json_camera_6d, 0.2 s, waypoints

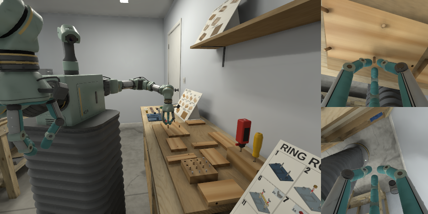R -260 79 322, 1 97 22, -72 16 -68, 16, tips 0 -16 147, 14 8 146, -14 8 146. L 57 116 1168, 0 97 23, 83 12 -55, 15, tips 0 15 147, 13 -7 146, -14 -7 147. Base. Camera 462, -1 -97 -22
{"right": {"position": [-0.260, 0.079, 0.322], "rotation": [0.697, 0.155, -0.700, -0.717, 0.161, -0.679], "gripper": 0.016, "thumb": [0.000, -0.016, 0.147], "index": [0.014, 0.008, 0.146], "middle": [-0.014, 0.008, 0.146]}, "left": {"position": [0.057, 0.116, 1.168], "rotation": [0.564, -0.189, 0.804, 0.826, 0.124, -0.550], "gripper": 0.015, "thumb": [0.000, 0.015, 0.147], "index": [0.013, -0.007, 0.146], "middle": [-0.014, -0.007, 0.147]}, "base": [0.000, 0.000, 0.000]}

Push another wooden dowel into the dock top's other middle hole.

{"right": {"position": [-0.260, 0.079, 0.322], "rotation": [0.697, 0.155, -0.700, -0.717, 0.161, -0.679], "gripper": 0.016, "thumb": [0.000, -0.016, 0.146], "index": [0.014, 0.008, 0.146], "middle": [-0.014, 0.008, 0.146]}, "left": {"position": [0.057, 0.116, 1.168], "rotation": [0.564, -0.189, 0.804, 0.826, 0.125, -0.550], "gripper": 0.005, "thumb": [0.000, 0.010, 0.147], "index": [0.009, -0.005, 0.146], "middle": [-0.007, -0.004, 0.146]}, "base": [0.000, 0.000, 0.000]}
